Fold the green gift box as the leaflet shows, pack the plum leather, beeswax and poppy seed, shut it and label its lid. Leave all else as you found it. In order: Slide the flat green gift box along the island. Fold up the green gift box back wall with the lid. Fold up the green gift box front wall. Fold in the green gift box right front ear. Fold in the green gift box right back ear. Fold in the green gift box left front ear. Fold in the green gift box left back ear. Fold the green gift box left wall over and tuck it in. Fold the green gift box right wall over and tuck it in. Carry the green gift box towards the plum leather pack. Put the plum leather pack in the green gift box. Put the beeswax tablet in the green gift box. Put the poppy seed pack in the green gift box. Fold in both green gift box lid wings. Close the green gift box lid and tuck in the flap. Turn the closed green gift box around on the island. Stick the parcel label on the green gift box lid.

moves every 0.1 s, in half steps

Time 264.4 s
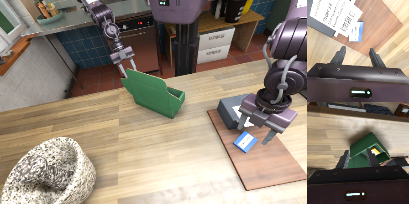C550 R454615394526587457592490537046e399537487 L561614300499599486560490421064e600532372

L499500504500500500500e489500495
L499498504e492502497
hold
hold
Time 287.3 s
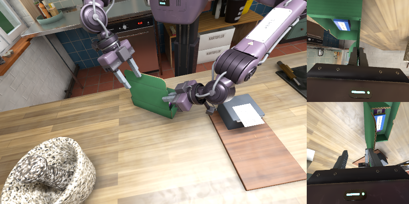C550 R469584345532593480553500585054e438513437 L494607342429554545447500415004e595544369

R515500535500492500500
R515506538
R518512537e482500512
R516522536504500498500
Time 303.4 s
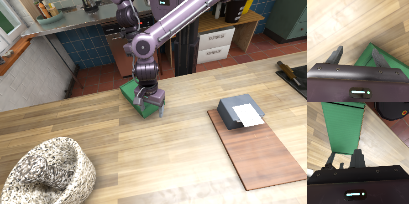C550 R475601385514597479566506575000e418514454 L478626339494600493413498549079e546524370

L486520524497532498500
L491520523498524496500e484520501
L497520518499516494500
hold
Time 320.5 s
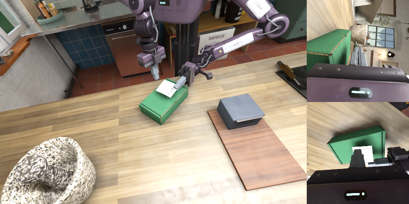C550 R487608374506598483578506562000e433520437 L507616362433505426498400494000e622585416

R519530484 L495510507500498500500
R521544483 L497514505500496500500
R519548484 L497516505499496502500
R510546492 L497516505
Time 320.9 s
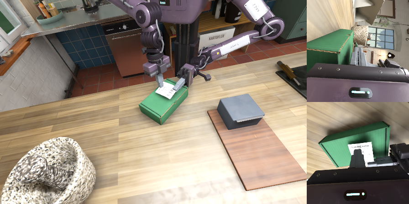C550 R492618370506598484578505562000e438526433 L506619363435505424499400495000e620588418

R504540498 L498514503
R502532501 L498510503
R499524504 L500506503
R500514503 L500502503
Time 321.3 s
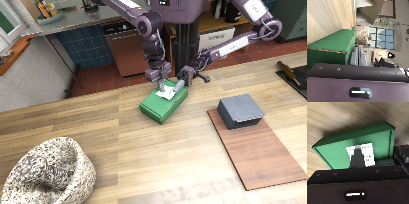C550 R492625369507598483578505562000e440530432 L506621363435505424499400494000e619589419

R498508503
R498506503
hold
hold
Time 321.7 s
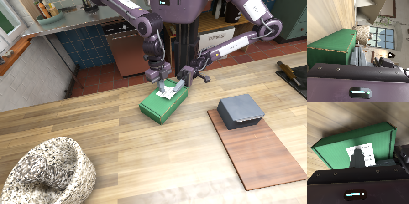C550 R492625369507598483578505562000e440531432 L506622363434505425499400494000e619589418

L500496500500498500512
L500494500
hold
L502496501
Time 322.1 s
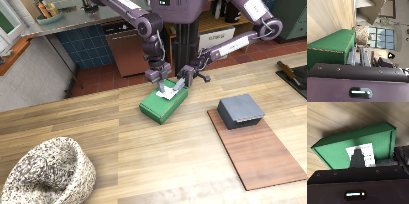C550 R492625369507598483578505562000e440531432 L506621363435505424499400494012e619589418

L506498512
L517498524500500500509
L533496540
R498500503 L548498553501500498520
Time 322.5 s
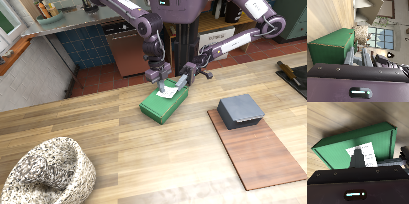C550 R492625369507598483578505562000e440531432 L510619368435504424500400495026e622587419

R499492502e507490497 L556484552
R500482500 L565476546501500498517
R510478492 L565452526
R517484490 L559436507
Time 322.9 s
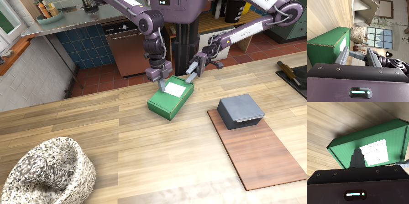C550 R494622368506598483578505562000e441529431 L524611375435505424499400494050e631574418

R519496484 L547434492
R519512484 L534444487
R510520492 L517464493
R503518500
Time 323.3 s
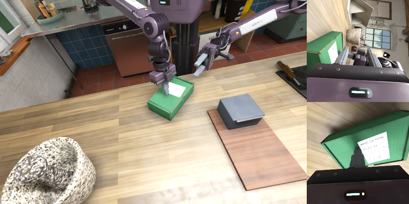C550 R497625365506598483578505562000e446531429 L530602372435505424499400494050e635558410

hold
L499498504
R500492503
R504484501
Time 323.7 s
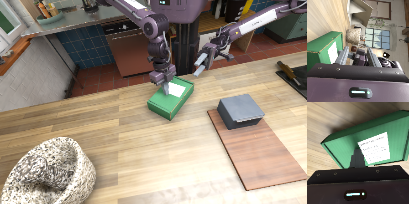C550 R497625365506598483578505562000e446531429 L530601373435505424499400494050e635558410

R512484494
R520490485
R524498480
R524506480
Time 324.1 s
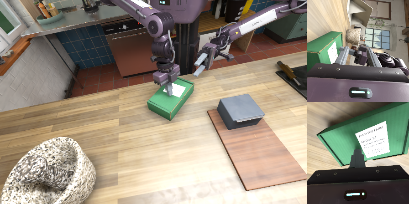C550 R501623361506598483578505562000e451531427 L530601373435505424499400495050e635558410

R515514489
R504516498
R498510503
hold
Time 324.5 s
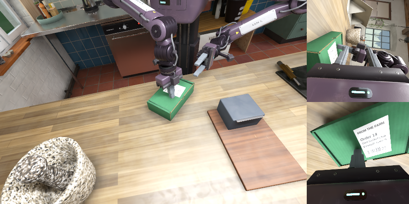C550 R503626359507598483578505562000e454533426 L530601373435505424499400494050e635558410

hold
hold
R498492506 L511494491500500500515
R500484507 L523488477500500500525
R514482512 L535482468
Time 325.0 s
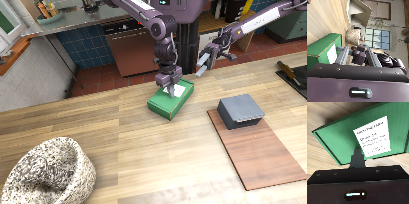C550 R503624360506598483578506562000e453532426 L533600370435505424499400494055e634554407

R527488521e511490498 L542478461500500500525
R541494531e517490497 L546478459
R546496535e521498495 L546478459
R533504526 L537480465
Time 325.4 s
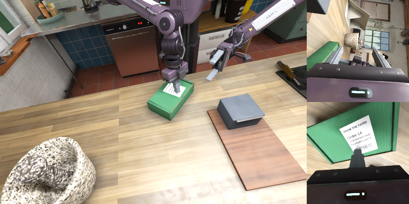C550 R511623365506598483578506562000e456530426 L543596361435505425499400494080e630536396

R514514512 L526482474
R501518506 L514490488
R498514503
hold
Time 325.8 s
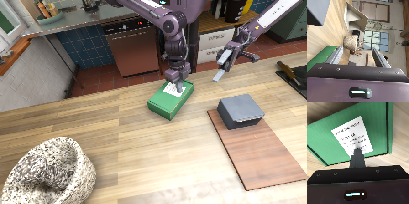C550 R513626366506598483578505562000e457532425 L547594357435505424499400494080e628530394

hold
R498494503
R494486505
R486484510
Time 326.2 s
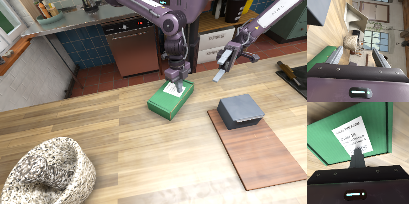C550 R513625366506598483578505562000e456532426 L547594357435505424499400494080e628530394

R477490518
R475498522
R475504519
R484510513
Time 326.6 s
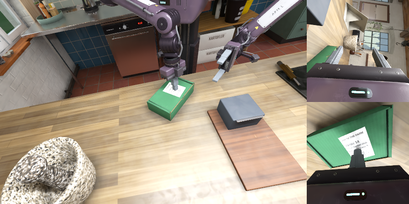C550 R507624370506598483578506562000e450531427 L546594357435505424499400494080e628530394

R495514507
R500510503
R500502503
R498494503
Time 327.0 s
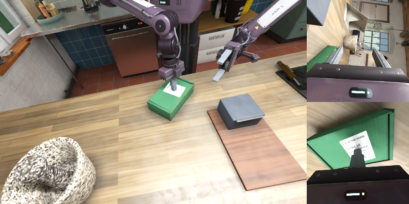C550 R507626370506598483578506562000e449532428 L547594357435505424499400494080e628530394

R495486507
R486484512
R479488517
R475496519
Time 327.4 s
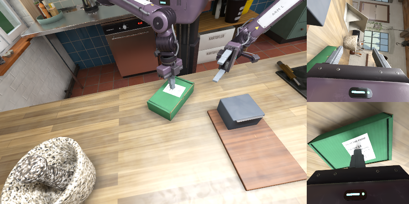C550 R504623372506598483578506562000e446530429 L547594357435505424499400494080e628530394

R475506519
R484512513e493502503
R495514507e504502498 Le504500505
R500508503
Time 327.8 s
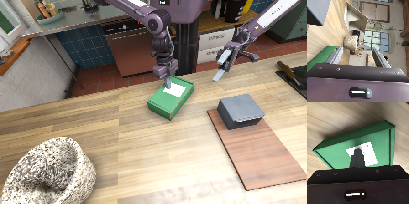C550 R500625374506598483578506562000e443530430 L547594357435505424499400494080e628530394

hold
hold
hold
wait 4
R500492503 L498498503
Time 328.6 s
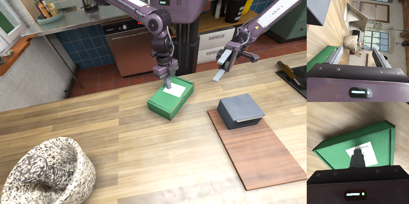C550 R500625374506598483578506562000e443530430 L547594357435505424499400494080e628530394

R499478504500500500514
R498460506
R495448511500500500540
R483440520500500500540
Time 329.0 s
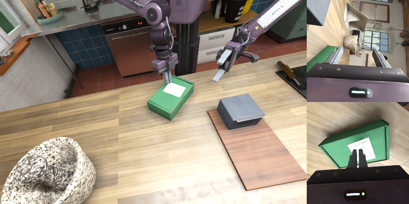C550 R500616375506598483578506562012e441526431 L546594357435505424499400494080e628530395

R473440532500500500540
R463438542500500500540
R454438551500500500540e454458541
R456444552500500500540e461446546
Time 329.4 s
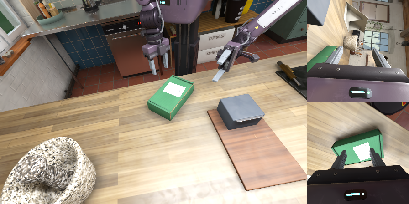C550 R491603385506598483578506562069e431518439 L546594357435505424499400494080e628530395

R465456544501500498528e470452543
R479476527
R493492510
hold
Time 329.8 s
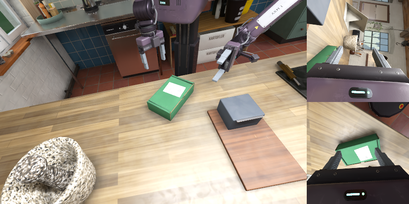C550 R487598389507598483578505562090e427512445 L546594357435505424499400494080e628530394

hold
hold
hold
hold
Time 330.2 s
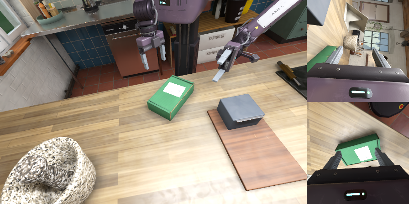C550 R487599389507598484578505562090e427512445 L546594357435505424499400494080e628530394

hold
hold
hold
hold
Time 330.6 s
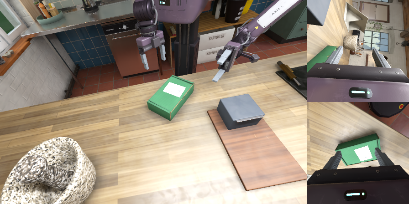C550 R487599389507598484578505562090e427512445 L546594357435505424499400494080e628530394

hold
hold
hold
hold
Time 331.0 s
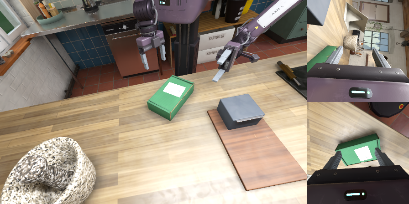C550 R487599389507598484578505562090e427512445 L546594357435505424499400494080e628530394

done
